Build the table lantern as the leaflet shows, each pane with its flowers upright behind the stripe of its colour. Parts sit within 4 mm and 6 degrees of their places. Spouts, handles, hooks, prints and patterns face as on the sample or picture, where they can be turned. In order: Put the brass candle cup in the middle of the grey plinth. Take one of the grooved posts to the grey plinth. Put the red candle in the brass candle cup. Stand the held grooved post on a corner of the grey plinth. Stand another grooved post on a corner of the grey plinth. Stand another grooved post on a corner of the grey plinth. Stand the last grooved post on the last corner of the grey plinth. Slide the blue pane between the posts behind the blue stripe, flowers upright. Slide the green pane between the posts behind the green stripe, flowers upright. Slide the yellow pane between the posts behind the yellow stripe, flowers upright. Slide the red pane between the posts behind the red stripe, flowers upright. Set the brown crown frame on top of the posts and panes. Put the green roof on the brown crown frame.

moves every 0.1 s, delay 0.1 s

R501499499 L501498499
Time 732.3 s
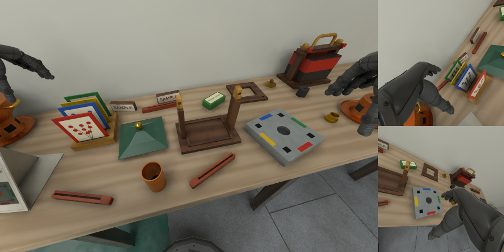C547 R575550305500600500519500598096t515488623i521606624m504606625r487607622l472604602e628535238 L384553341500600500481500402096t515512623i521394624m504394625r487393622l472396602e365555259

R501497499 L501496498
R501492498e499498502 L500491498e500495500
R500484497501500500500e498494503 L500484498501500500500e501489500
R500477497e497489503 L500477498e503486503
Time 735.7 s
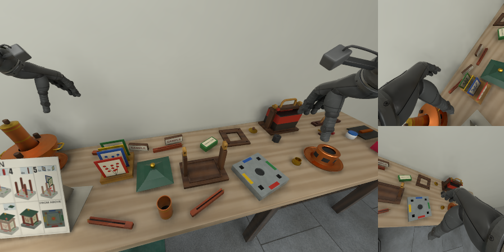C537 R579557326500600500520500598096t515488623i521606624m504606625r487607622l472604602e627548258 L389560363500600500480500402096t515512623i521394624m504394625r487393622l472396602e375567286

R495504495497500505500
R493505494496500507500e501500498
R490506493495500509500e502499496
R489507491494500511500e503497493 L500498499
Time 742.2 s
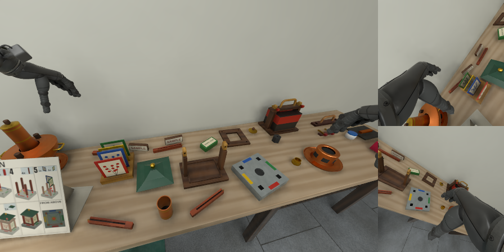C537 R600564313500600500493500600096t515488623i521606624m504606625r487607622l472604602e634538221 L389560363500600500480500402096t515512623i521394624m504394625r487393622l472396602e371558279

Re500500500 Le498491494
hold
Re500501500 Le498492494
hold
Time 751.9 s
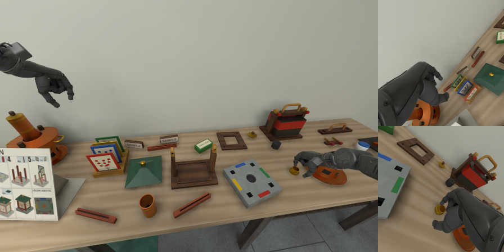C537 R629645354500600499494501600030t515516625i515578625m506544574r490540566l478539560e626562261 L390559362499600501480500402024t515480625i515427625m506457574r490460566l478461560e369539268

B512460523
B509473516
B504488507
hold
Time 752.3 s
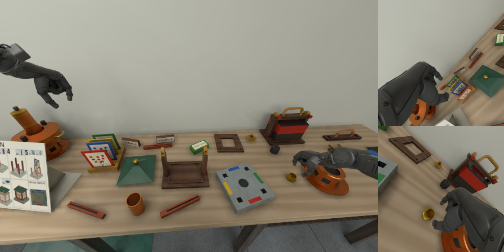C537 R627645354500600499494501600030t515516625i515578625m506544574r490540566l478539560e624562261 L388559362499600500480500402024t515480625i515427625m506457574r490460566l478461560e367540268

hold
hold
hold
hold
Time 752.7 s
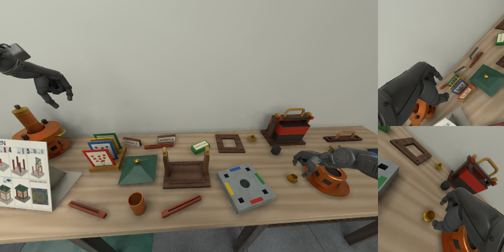C537 R629644354501600499493501600030t515516625i515578625m506544574r490540566l478539560e627562261 L389560362500600500480500402024t515480625i515427625m506457574r490460566l478461560e370540268

hold
hold
hold
hold
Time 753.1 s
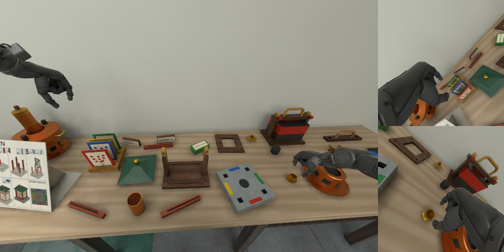C537 R628645354500600499494501600030t515516625i515578625m506544574r490540566l478539560e626562261 L389560362500600500480500402024t515480625i515427625m506457574r490460566l478461560e368540268

R500504499
R500511499
R500521499
R500527499
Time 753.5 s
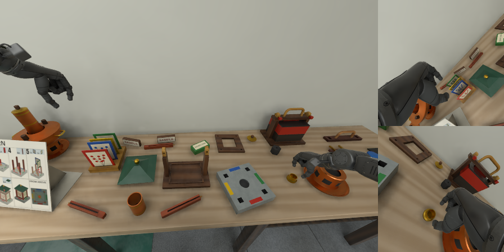C537 R628647354500600499494501600030t515516625i515578625m506544574r490540566l478539560e626563261 L389560362500600500480500402024t515480625i515427625m506457574r490460566l478461560e369540268

R500529499
R499527499501500500500
R500518499
R500509499
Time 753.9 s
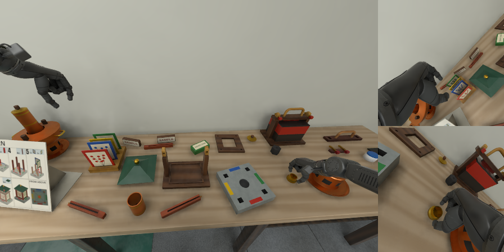C537 R628658354500600500494500600030t515516625i515578625m506544574r490540566l478539560e624570263 L389560362500600500480500402024t515480625i515427625m506457574r490460566l478461560e369540268

hold
hold
R500499499
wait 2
Rt500505500i500495500
hold
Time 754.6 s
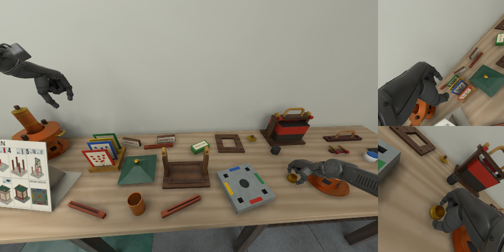C537 R628660354500600500494500600030t515516625i515578625m506544574r490540566l478539560e624572263 L389560362500600500480500402024t515480625i515427625m506457574r490460566l478461560e369540268

Rt500505500i500495500
Rt500504500i500495500
Rt500504500i500495500
Rt500504500i500495500
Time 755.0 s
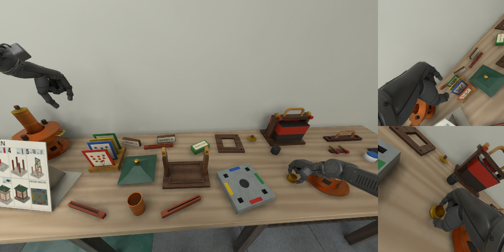C537 R628660354500600500494500600022t515521625i515573625m506544574r490540566l478539560e624572263 L389560362500600500480500402024t515480625i515427625m506457574r490460566l478461560e369540268

Rt500505500i500495500
Rt500502499i500497499
Rt500506498i500494498m500500499r500500498l501500498
Rt500510497i501489497m500500497r500500497
R500495500t501512498r500500497l501500497
R500487500m500500497r500500497l501500497
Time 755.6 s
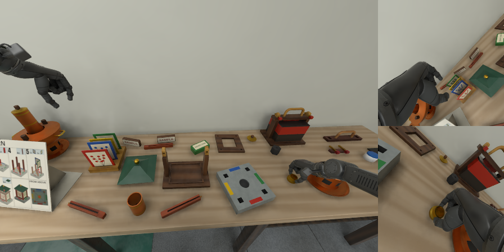C537 R628660354500600500494500600018t515524624i515569625m506544573r490540565l479539559e624572263 L389560362500600500480500402024t515480625i515427625m506457574r490460566l478461560e369540268

R497478499t501511498m500500497r500500497e505483496
R490472497500499500500i502489498m500500497r500500497l501500498e506475495
R477471495500497500500m500500497r500500497l500500498
R461473492500496501500e506475492
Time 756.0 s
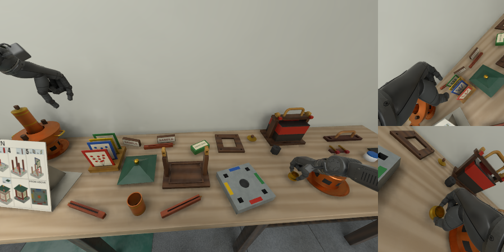C537 R626653354500600500493500600017t515524624i515569625m506544569r490540561l479539555e625566262 L389560362500600500480500402024t515480625i515427625m506457574r490460566l478461560e369540268

R448477490500494501500m500500497r500501497l500500498e505482492
R442478490500494500500e503486495
R441481490500493500500m500500497r500501498l500501498e500487500
R439486490500493500500
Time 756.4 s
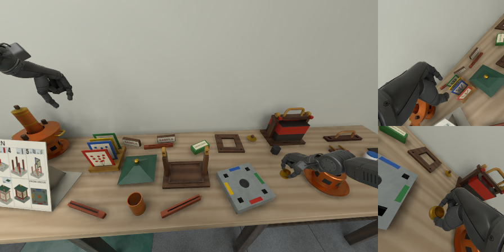C537 R609644351500600500487500599017t515524624i516568625m506544566r490540558l479539553e627558259 L389560362500600500480500402024t515480625i515427625m506457574r490460566l478461560e369539268

R440495489499493500500
R439502490500494501500i501489497m500501498r499501499l500501499
R441508490500494501500
R441511489500493501500
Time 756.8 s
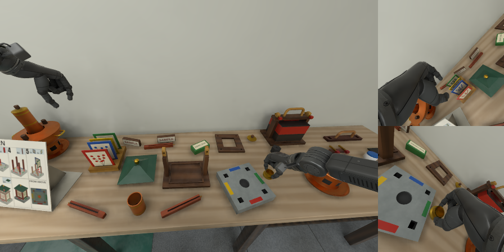C537 R586641347501600500478500598017t515524624i516568625m506544564r490541557l478540552e626556262 L389560362500600500480500402024t515480625i515427625m506457574r490460566l478461560e369539268

R449510491500494500500r500502499l500501499e488511518
R460508492500495500500e489507516
R475505495
R489503497
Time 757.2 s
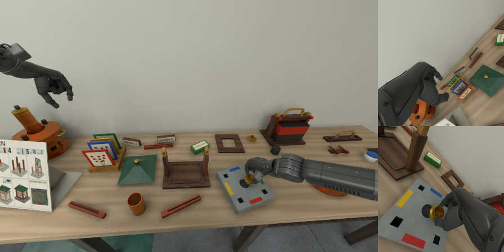C537 R568645344500600500471500596017t515524624i515568625m506545562r490542556l478541551e621561269 L389560362500600500480500402024t515480625i515427625m506457574r490460566l478461560e369540268

hold
hold
hold
hold
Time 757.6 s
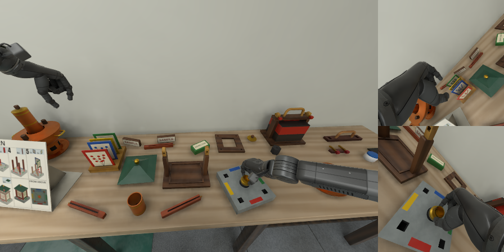C537 R563646343500600500469500595017t515524624i515568625m506545562r490543556l478542550e621562270 L389560362500600500480500402024t515480625i515427625m506457574r490460566l478461560e369539268

hold
R501502500
R501505500
R501508500
R500507500
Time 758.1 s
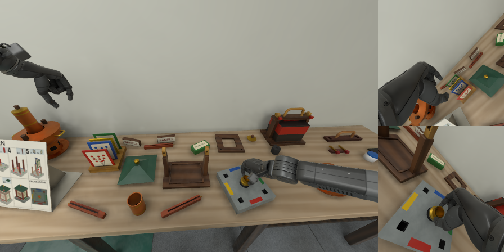C537 R563647343500600500470500595017t515524624i515568625m506545562r490543556l478542550e620562270 L389560362500600500480500402024t515480625i515427625m506457574r490460566l478461560e369540268

R500508499
R500507499
R501507499
R501505499
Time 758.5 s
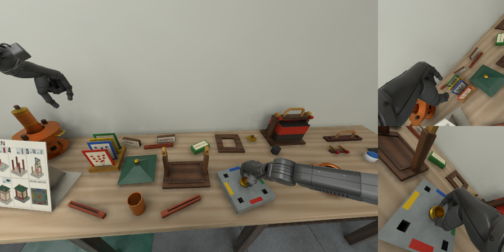C537 R563651343500600500469500595017t515524624i515568625m506545562r490543556l478542550e620565271 L389560362500600500480500402024t515480625i515427625m506457574r490460566l478461560e369540268

R501503499
R501501499
Rt502511498
hold
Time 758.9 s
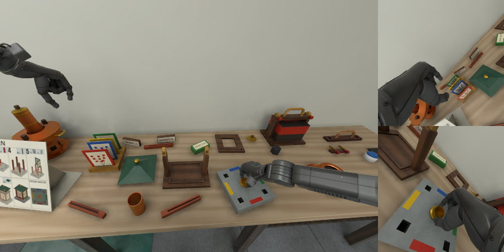C537 R563652344500600500469500595017t515524624i515568625m506545562r490543556l478542550e620566271 L389560362500600500480500402024t515480625i515427625m506457574r490460566l478461560e369540268

hold
Rt501506499i501495499
Rt499500500i500500501
Rt500499500i500501500
Rt500498500i500501500
Rt500498500i500502499
Rt500497500i500503500
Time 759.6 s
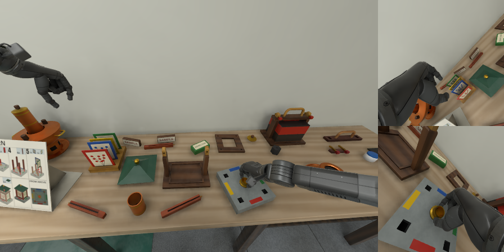C537 R563652344500600500469500595020t515523624i515570626m506545562r490543556l478542550e620566271 L389560362500600500480500402024t515480625i515427625m506457574r490460566l478461560e369540268

Rt500495500i500505500m500499504r500498504l500499503
Rt500496500m500499506r500499503
Rm500500506r500498507l501498506
Rm500500506l501499503
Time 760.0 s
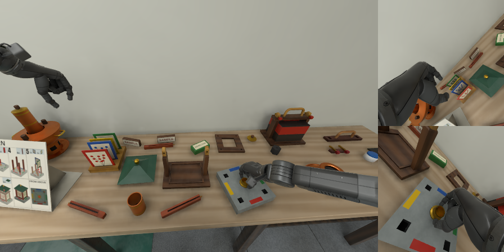C537 R563653343500600500469500595025t515519624i515574625m506544565r490542558l478541552e620566271 L389560362500600500480500402024t515480625i515427625m506457574r490460566l478461560e369540268

R501495499m500500506r500500504
R501487499r500500502l500500502
R504476499500501500500r500500502
R509465497500503500500
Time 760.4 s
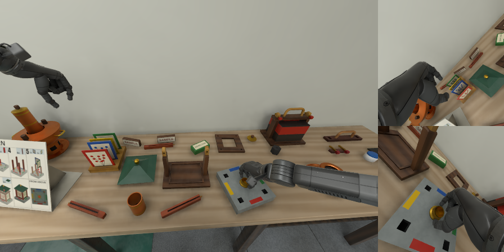C537 R563651343500600500469500595027t515518624i515575625m506544573r490541564l478540556e620565271 L389560362500600500480500402024t515480625i515427625m506457574r490460566l478461560e369539268

R518457494500507500500r500500502l500500502e514475481
R528453490500512500500r500499501e517473474
R535451488500516500500l501500501e518475468 Le500500501
R539450486500517500500e517478465
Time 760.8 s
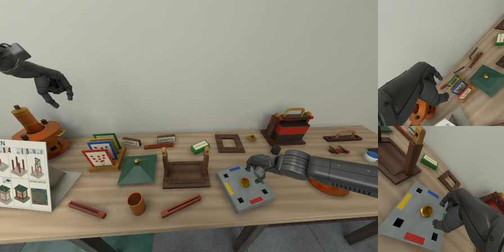C537 R569636342500600500478500597027t515518624i515576625m506544574r490541566l478540559e625557264 L389560362500600500480500402024t515480625i515427625m506457574r490460566l478461560e369540268

R539450487500517500500
R539450487499517500500
R538450488499517500500l500499501
R539449488500517500500
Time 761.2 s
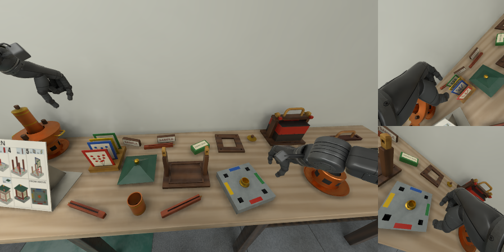C537 R583617337500600500500500600027t515518624i515576625m506544574r490540566l479540559e630549251 L389559362500600500480500402024t515480625i515427625m506457574r490460566l478461560e369540268

R539450487500517500500
R540450487500517500500e505490474
R539454487499517500500e503490479
R538462488499517500500e503493481
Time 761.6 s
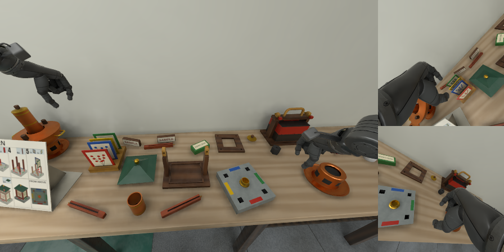C537 R598598332500600501523499597027t515518624i515576625m506544574r490540566l479539560e633546239 L389559362500600500480500402024t515480625i515427625m506457574r490460566l478461560e369540268

R531474490499514500500e502497487
R522486494500510500500
R511495497
hold
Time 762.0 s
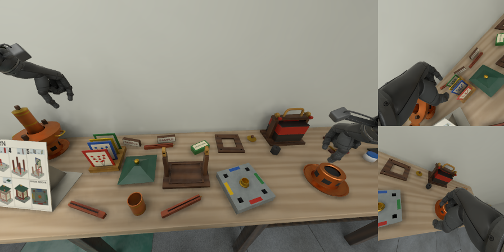C537 R610587329499600500540500591027t515518624i515576625m506544574r490540566l479539560e634545234 L389560363500600500480500402024t515480625i515427625m506457574r490460566l478461560e369540268

hold
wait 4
R501500500
hold
hold
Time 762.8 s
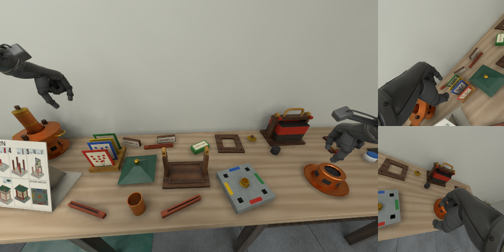C537 R611587328500600500541500591027t515518624i515576625m506544574r490540566l479539560e634545233 L389560363500600500480500402024t515480625i515427625m506457574r490460566l478461560e369540268

B500502501
B499506505
B499514511
B498522518
B497529524
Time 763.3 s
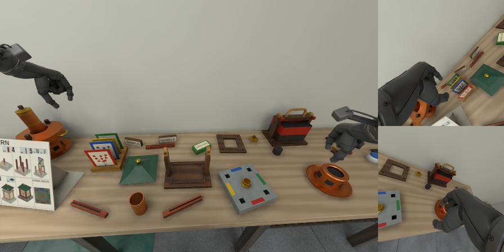C537 R611588328499600500541500591027t515518624i515576625m506544574r490540566l479539560e632545234 L389559362500600500480500402024t515480625i515427625m506457574r490460566l478461560e367540268

B496536531
B496543536
B495549540
B494554544
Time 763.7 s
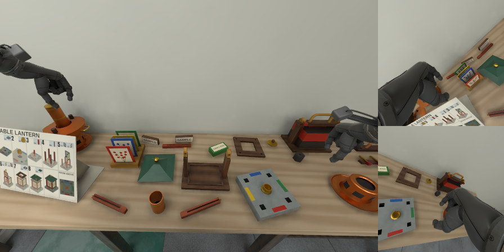C537 R611587328499600500541500591027t515518624i515576625m506544574r490540566l479539560e634545234 L389560363500600500480500402024t515480625i515427625m506457574r490460566l478461560e368540268

B493558548
B492562551
B491564553
B491566555
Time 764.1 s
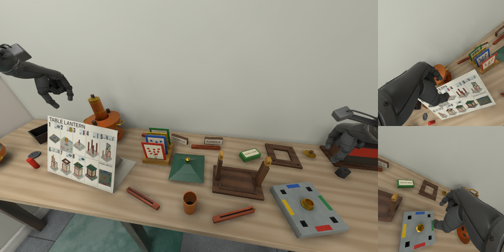C537 R611588328499600500541500591027t515518624i515576625m506544574r490540566l479539560e634545233 L389560362500600500480500402024t515480625i515427625m506457574r490460566l478461560e368540268

B491568557
B492568556
B492567556
B492565555
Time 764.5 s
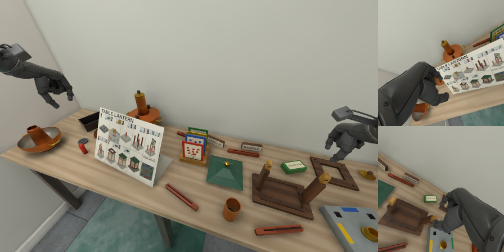C537 R611587328500600500541500591027t515518624i515576625m506544574r490540566l479539560e631545236 L389560362500600500480500402024t515480625i515427625m506457574r490460566l478461560e365540266

B492563553
B492560549
B493555545
B494551542
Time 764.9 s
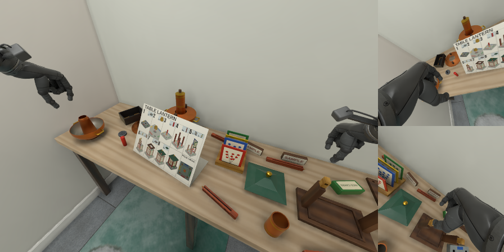C537 R611587328500600500541500591027t515518624i515576625m506544574r490540566l479539560e632545236 L389560362500600500480500402024t515480625i515427625m506457574r490460566l478461560e366540266

B495544537
B496539532
B497532527
B498525521
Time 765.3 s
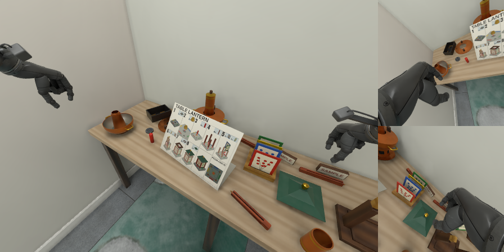C537 R612587328500600500541500591027t515518624i515576625m506544574r490540566l479539560e635545233 L390560362500600500480500402024t515480625i515427625m506457574r490460566l478461560e370540268

B498518515
B499510508
B502504505
B509505508
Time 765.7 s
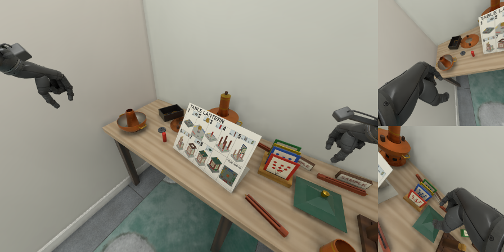C537 R612587328500600500541500591027t515518624i515576625m506544574r490540566l479539560e636545233 L390560362500600500480500402024t515480625i515427625m506457574r490460566l478461560e370540268

B521511518
B533518529
R495500508499500499500 B543524538
B550529545
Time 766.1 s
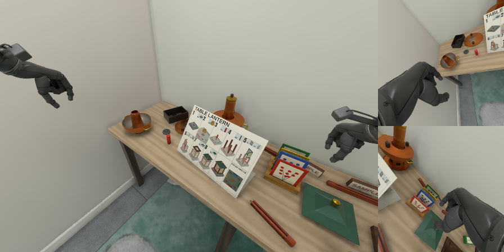C537 R611587329499600501542499591027t515518624i515576625m506544574r490540566l479539560e632545240 L389558363499600501480501402024t515480625i515427625m506457574r490460566l478461560e367540272

B556533550
B558534552
B559534553
B555532551
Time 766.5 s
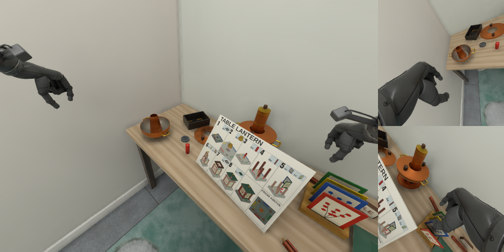C537 R611588328500600500542500591027t515518624i515576625m506544574r490540566l479539560e633545239 L389560363500600500480500402024t515480625i515427625m506457574r490460566l478461560e367540269

B550529546
B544525540
B535520531
B524514522
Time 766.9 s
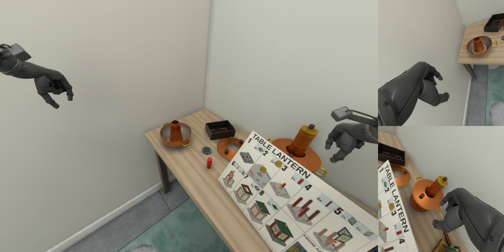C538 R611587328500600500542500591027t515518624i515576625m506544574r490540566l479539560e635545232 L389560362500600500480500402024t515480625i515427625m506457574r490460566l478461560e369540267

B512507511
hold
hold
R502500498
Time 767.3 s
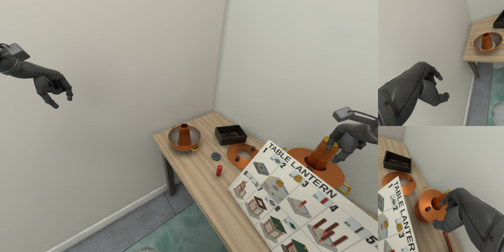C538 R612587327500600500542500591027t515518624i515576625m506544574r490540566l479539560e635545231 L389560361500600500480500402024t515480625i515427625m506457574r490460566l478461560e370540266

hold
hold
hold
hold
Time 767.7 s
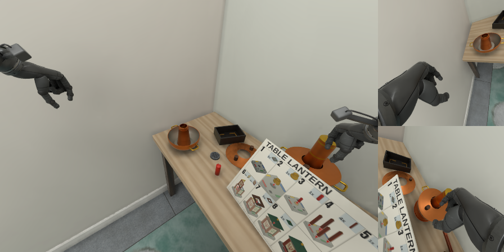C537 R611587328500600500542500591027t515518624i515576625m506544574r490540566l479539560e634545234 L389560363500600500480500402024t515480625i515427625m506457574r490460566l478461560e369540269

hold
hold
R508501496500502500500t500504500i500496500
R517505494499505500500i500497500l500500499
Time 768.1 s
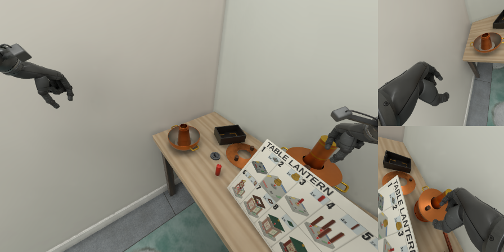C537 R611587328500600500542500591027t515518624i515576625m506544574r490540566l479539560e634545234 L389560363500600500480500402024t515480625i515427625m506457574r490460566l478461560e369540268

R531516489499510501500t500509499i500492499m500500499r500501498l500501498
R541528486498514501500t500503500i500498500m500500501r500501500l500501500
R546538483498515501500t500505499i500494499m500499500l501500500
R545543483498515501500t500498500i500501500m500500501r500500501
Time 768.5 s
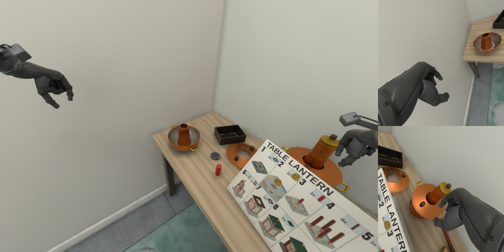C537 R621593325499600499551501586018t515524624i516569625m506544573r490540565l478539559e636548229 L389560362500600500480500402024t515480625i515427625m506457574r490460566l478461560e369540268

R544545483499515501500
R543545484499515501500
R543545484499514501500
R542544485499514501500
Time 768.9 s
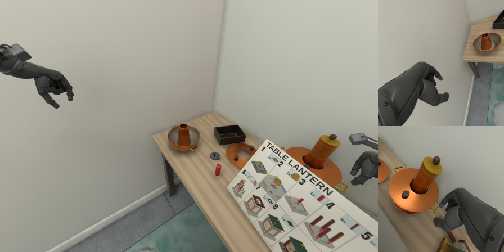C537 R638610319497600497567504574019t515523624i516570625m507544574r490540566l479539559e636554224 L389560363500600500480500402024t515480625i515427625m506457574r490460566l478461560e369540268

R543545484499514501500
R543544484499514501500e501504503
R542544484499514501500e501503507
R542543485499514501500
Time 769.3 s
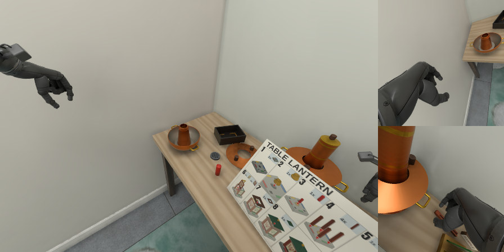C537 R654627312494600496580507560020t515523624i516570625m507544574r490540566l479539559e636557223 L389560363500600500480500402024t515480625i515427625m506457574r490460566l478461560e369540268

R543545485499515501500
R542543485499514502500
R535537487500512501500
R527528490500509501500
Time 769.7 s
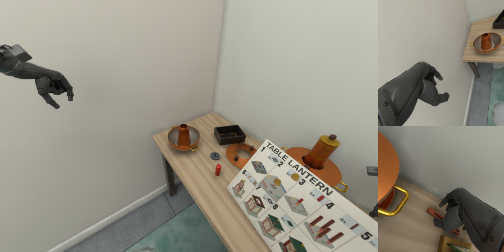C537 R670644307491600496589510544020t515523624i516570625m507544574r490540566l479539559e636559228 L389560363500600500480500402024t515480625i515427625m506457574r490460566l478461560e369540268

R515515494500505500500
R506505498
hold
hold
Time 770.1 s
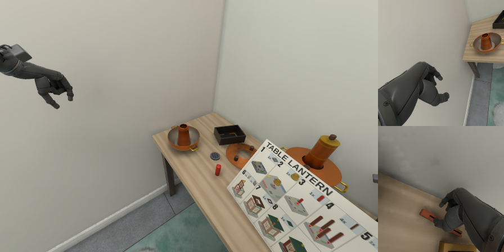C537 R677652304490599496592511536020t515523624i516570625m507544574r490540566l479539559e635562232 L389560363500600500480500402024t515480625i515427625m506457574r490460566l478461560e369540268

hold
hold
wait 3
R496505492
R493512485500501500500
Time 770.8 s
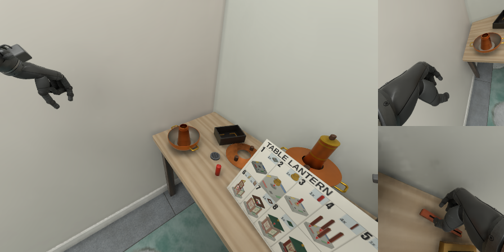C537 R677652304490599496592511537020t515523624i516570625m507544574r490540566l479539559e635562232 L389560363500600500480500402024t515480625i515427625m506457574r490460566l478461560e369540268

R493518485
R497519492e500510501
R499520498
R500519500
